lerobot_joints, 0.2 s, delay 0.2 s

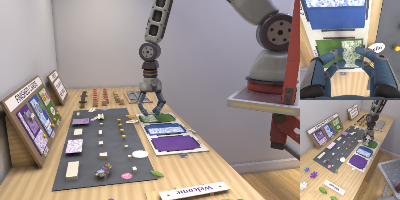R joints -16 43 122 -1 15 -26, 680 120 36, -1 -1 -100, 73 68 -1, 27, tips 18 -23 145, 18 20 144, -18 20 144, -18 -19 144. Torso joints 484. Base. Camera 142 1018 351, 50 -83 -24, -86 -52 0
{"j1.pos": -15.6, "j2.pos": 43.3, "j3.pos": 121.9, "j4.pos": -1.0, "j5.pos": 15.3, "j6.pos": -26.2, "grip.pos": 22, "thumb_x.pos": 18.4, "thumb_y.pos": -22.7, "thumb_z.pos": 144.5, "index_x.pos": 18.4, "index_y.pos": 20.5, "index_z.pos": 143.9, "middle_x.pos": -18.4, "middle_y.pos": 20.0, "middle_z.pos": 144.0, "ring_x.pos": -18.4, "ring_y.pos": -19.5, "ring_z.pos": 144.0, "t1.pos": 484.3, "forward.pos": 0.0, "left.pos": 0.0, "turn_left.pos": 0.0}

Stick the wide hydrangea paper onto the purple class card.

{"j1.pos": -25.1, "j2.pos": 43.8, "j3.pos": 114.5, "j4.pos": -0.5, "j5.pos": 22.3, "j6.pos": -17.2, "grip.pos": 34, "thumb_x.pos": 18.4, "thumb_y.pos": -29.8, "thumb_z.pos": 146.5, "index_x.pos": 18.4, "index_y.pos": 29.1, "index_z.pos": 146.4, "middle_x.pos": -18.4, "middle_y.pos": 29.6, "middle_z.pos": 146.5, "ring_x.pos": -18.4, "ring_y.pos": -29.2, "ring_z.pos": 146.6, "t1.pos": 484.2, "forward.pos": 0.0, "left.pos": 0.0, "turn_left.pos": 0.0}
